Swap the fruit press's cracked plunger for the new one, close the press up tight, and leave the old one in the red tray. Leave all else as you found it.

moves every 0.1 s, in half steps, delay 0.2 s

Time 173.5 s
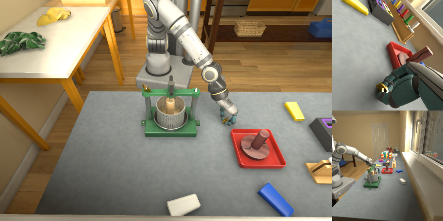C548 R564642363500600501568500427010t513528604i518551605m504552605e495552424

R482428499499502498500
R466396499499504498500
R453382496500508500500
R443378497500508500500
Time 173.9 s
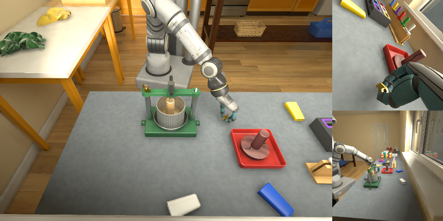C548 R562633363501600500567500426011t513528604i518551605m503551605e490550428

R441378496500508500500t501510497i500494498m500496498
R441378496500508500500t501511497i500493498e476478566
R441378496500508500500e485482561
R441378496501510502500e487486554
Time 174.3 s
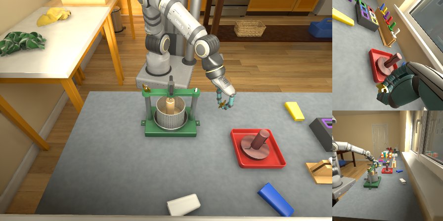C548 R552613362501600500564499423010t513528604i518551605m503551605e485545439

R435382496501510502500t501511496
R419400496501510502500
R405426494500510500500
R403472494
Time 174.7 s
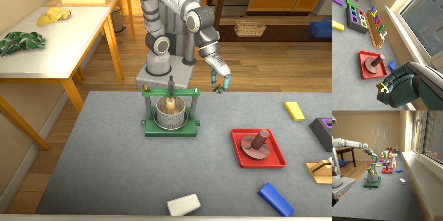C548 R542593362500600500559500419010t513528604i518551605m503551605e482543447

R417510495500506500500
R446524497
hold
R492506499
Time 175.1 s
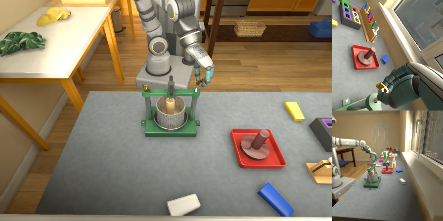C548 R528591361500600500556499417010t513528604i518551605m503551605e473544450

hold
R499500498
R499500498
R500504500500500497500
R498512501496498495500
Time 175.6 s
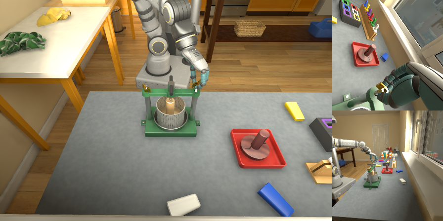C548 R527592361500600500556500417010t513528604i518551605m503551605e473544450

R498516501
R498518501496498495500
R500516500
R498514501500502497500
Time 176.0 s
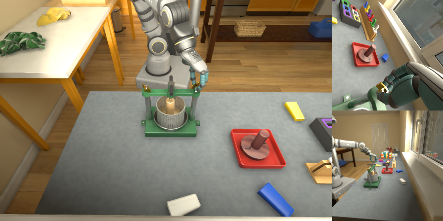C548 R527594361502600498557497418010t513528604i518551605m503551605e471545450

R497510500500516500500
R497504500500532500500t500509497i499492497m501494497
R497502500501544502500
R497502500501548502500
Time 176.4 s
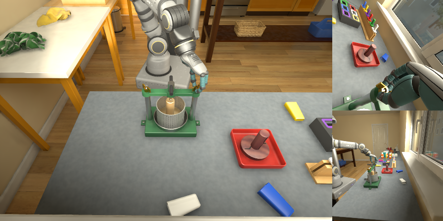C548 R528596361503600497551496414010t513529604i518551605m503552605e473544452

R497500500500550500500
R497500500500550500500
R497502500500550500500t503509498m500494498e524496504
R497502500500548500500
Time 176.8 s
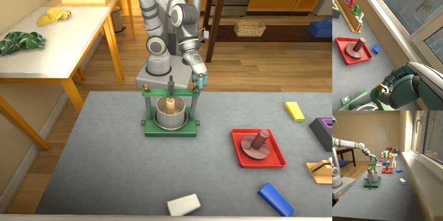C548 R528596361502600497526497403010t512529604i518550605m504552605e480542455

R497500500500536500500
hold
hold
hold
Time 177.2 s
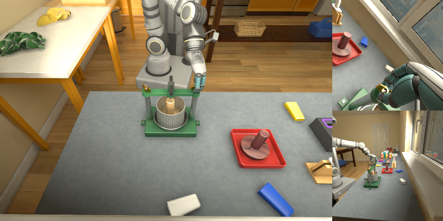C548 R528596361501600497504496400010t512528604i518550605m504552605e483542455

hold
R499500498503500500500t501505499i499496499m500497499
R500500497504500502500t499500500i500499500m500499500
R505498496506500501500t500499500i500501500m500501500
R506498495506500501500t501499500i500502500m500502500
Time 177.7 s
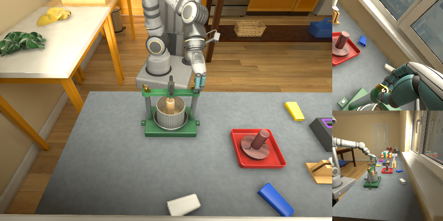C548 R528596361501600497503497400011t512528604i518551605m504552605e484542455

R507498492t501498500i500503500m500503500
R508498488t501498500i500504500m500503500
R514498479t501491500i500509500m500508500
R519498469t501485499i500514500m500513500
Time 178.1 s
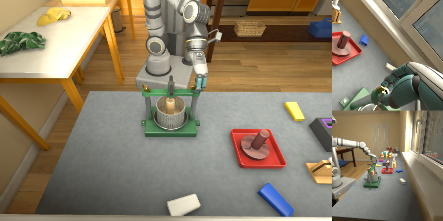C548 R529596360501600500503500400016t512525605i518553605m504554605e487541454

R520498461t501484499
R516498456500500500500
R501498453
R482500453t503500500
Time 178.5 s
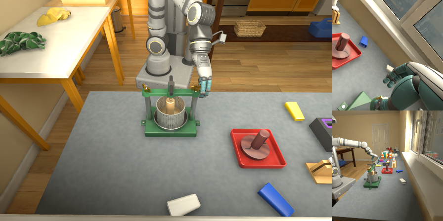C548 R532596355500600500503500400045t511508604i518566605m504566605e498542452

R458500464500504500500t502503500
R441500478500508500500t501505500
R438498503500510500500t499507500
R446500523500510500500t496507500
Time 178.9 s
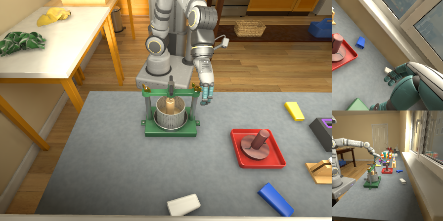C548 R530596348500600501503501400051t516504604i518567605m504568605e504543449

R470502542500510500500t494505500
R492502550500510500500t494502500
R518502547500510500500
R534500536500510500500t497497500
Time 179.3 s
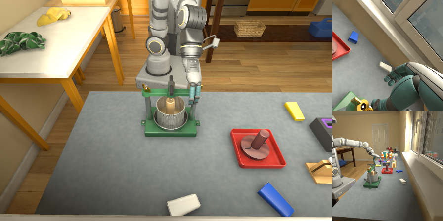C548 R522595352500600500496500400041t514514604i518567605m504568605e493542452

R548500518500510500500
R548500500500510500500t500495501
R538500477500510500500t502495501
R520500461500510500500t504496501
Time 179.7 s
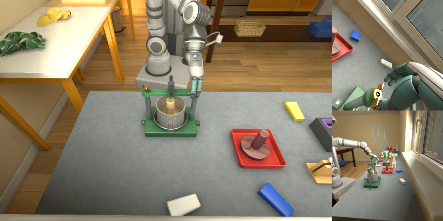C548 R528596357500600500490500400041t508514604i518567605m504568605e492541453

R497500451500510500500t506498500
R475500450500510500500t507501500
R454500462500510500500t506504500
R444500478499510498500t505507500
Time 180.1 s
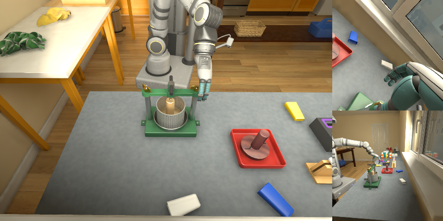C548 R531596352500600501485501401050t510505604i518567605m504568605e505543451

R442498501499510498500t501509500
R448500521500510500500t497509500
R467500539500510500500t495507500
R490502549501510502500t493503500
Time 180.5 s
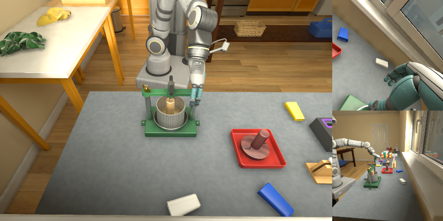C548 R523596349501600500479500402045t519510604i518567605m504568605e503543451

R516502546500510500500t493500500
R536500535500510500500t494497500
R548500518500510500500t496496500
R550500501500510500500t499494500
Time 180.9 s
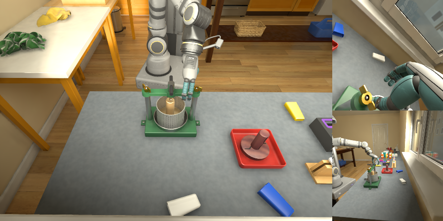C548 R522596356500600500473501404038t512517604i518567605m504568605e492541453

R541500480500510500500t501494500e582510493
R525500462500510500500t504494501
R500500452500510500500t506496501
R478502454500510500500t507499501
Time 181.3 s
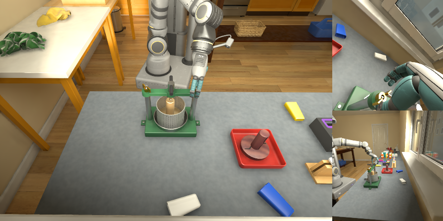C548 R529596356500600500467500406043t507511604i518567605m504568605e504543452

R457500465500510500500t507502500
R442500480499510498500t506505500
R442500501499510498500t503508500
R445500521500510500500t498509500
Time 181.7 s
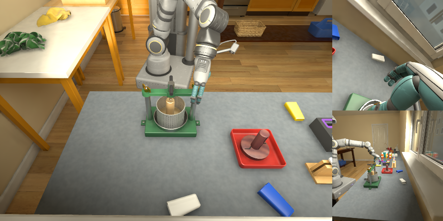C548 R526596350500600501462501408051t515504605i518567605m504568605e510545449

R464500539500510500500t496508500
R486500547501510502500t494505500
R515502544500510500500t493502500
R534502536500510500500t494499500
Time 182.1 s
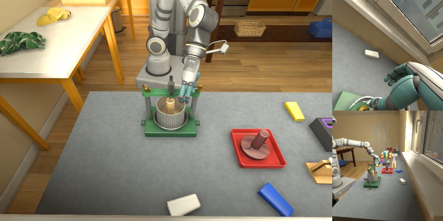C548 R519596353501600500456500410041t518514604i518567605m504568605e501542452

R546500519500510500500t495497500
R551500500500510500500t497495500e559512496
R542500479500510500500t499493500
R528500462500510500500t502493500
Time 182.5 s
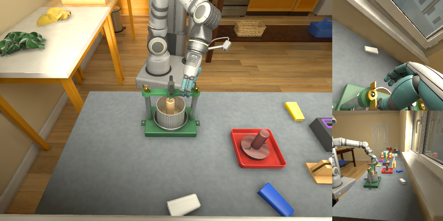C548 R524596358500600500451500413038t510517604i518567605m504568605e502542453

R502502455500510500500t505495500
R481502454500510500500t507498500
R458502467500510500500t507501500
R444500481500510500500t506504500
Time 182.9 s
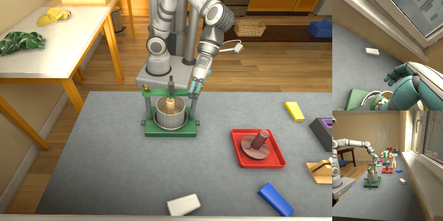C548 R528596353500600501446500416048t508507604i518567605m504568605e513546449

R440498502500510500500t504506500
R444498522500510500500t501508500
R462498539500510500500t497508501
R482500548500510500500t495506501
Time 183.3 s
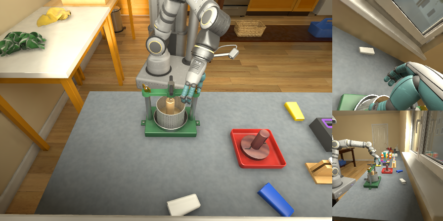C548 R521596350500600501441501419049t518506604i518567605m504568605e512545449

R511502545500510500500t494503500
R532502536500510500500t494500500e488494510
R547500516500510500500t495498500
R550500501500510500500t496496500
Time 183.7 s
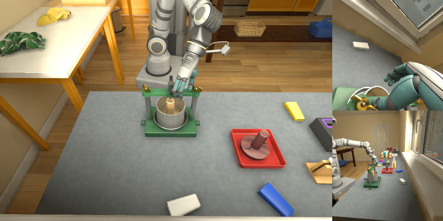C548 R518596357500600500436500423039t515516604i518567605m504568605e506543453

R540502489t499494500
R523504484t501494500
R511504481t504494500
R504502479
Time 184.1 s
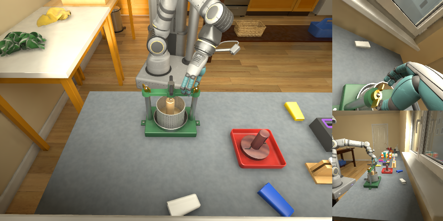C548 R526596358500600500432500426041t508514604i518567605m504568605e513545452

R502500480t506497501
R501500479t507499501
R495500478t509500501
R494500477t510503501
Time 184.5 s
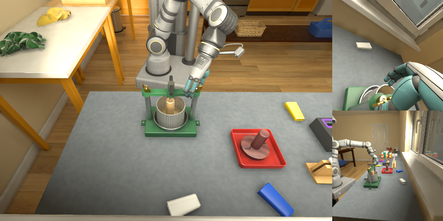C548 R527597355500600501432500426047t507508604i518567605m504568605e516547450

R491500476t512505501
R491500476t513508501
R487500474500508500500t514512501
R484500474500516500500t515515500
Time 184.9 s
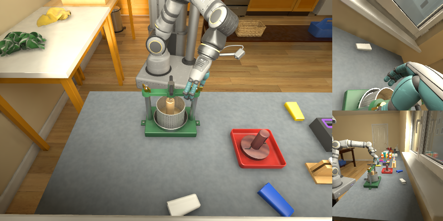C548 R526597353500600501433501426054t507501604i518567605m504568605e518548448

R477500478497528500500t515519500
R471500483497538500500t516523500
R466500486497546500500t517525499
R464498488500546500500t518529498
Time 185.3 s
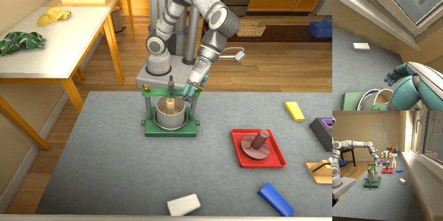C548 R525597351500600501427501432057t507497603i518567605m504568605e521550445

R469498487498534501500t519532497e512514477
Rt519534496
Rt519537495
Rt520539494
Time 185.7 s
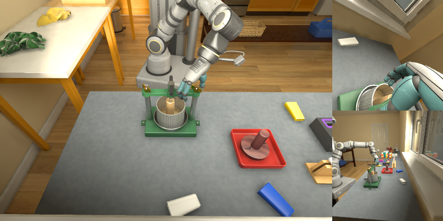C548 R523597352500600501415501448058t507497603i518567605m504568605e524552443

Rt520541493
Rt521540493i500505500m500503500
R490492490t522533496i500512500m500512500
R509482508t523532497i500513500m500512500
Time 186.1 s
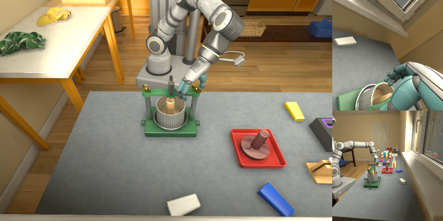C548 R523597353500600501414501449057t508498604i518567605m504568605e523552443

R521456519
R522422524t521529497
R511396527t514523497
R505388537t494487502m500501500
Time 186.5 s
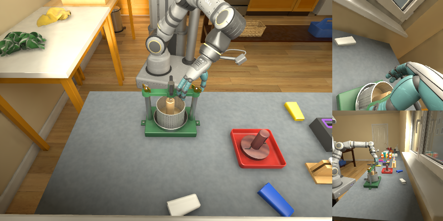C548 R525593354500600500414500450053t525514604i518580605m504579605e523551445

R501394540t487475503e480488504
R499408537t486474502
R499434527t487484499
Rt492492499
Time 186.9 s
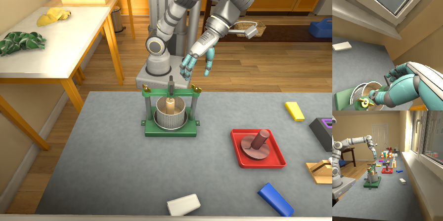C548 R526575360500600500413500451058t523510605i518581605m504580605e520550446

R497486505
hold
hold
hold
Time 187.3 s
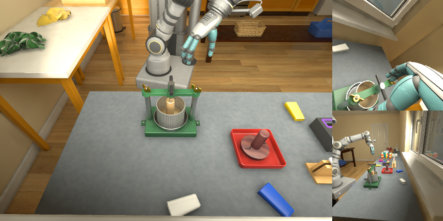C548 R526569363500600500413500451070t513498604i518581605m504581605e520549447

hold
hold
R499502498
hold
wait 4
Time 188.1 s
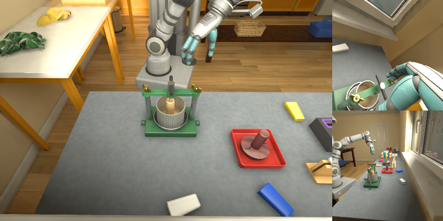C548 R526569363500600500413500451070t513498604i518581605m504581605e520549446

hold
hold
hold
hold
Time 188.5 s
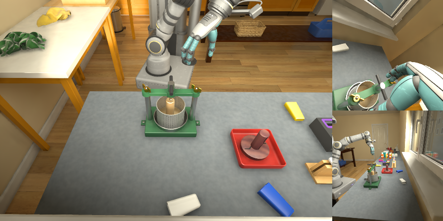C548 R526569363500600500413500451070t513498604i518581605m504581605e520549446

hold
hold
hold
hold
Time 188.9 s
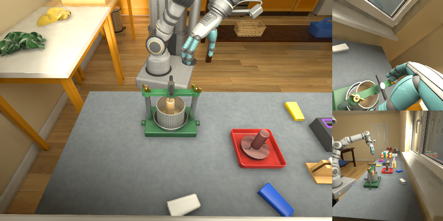C548 R526569363500600500413500451070t513498604i518581605m504581605e520549446

done
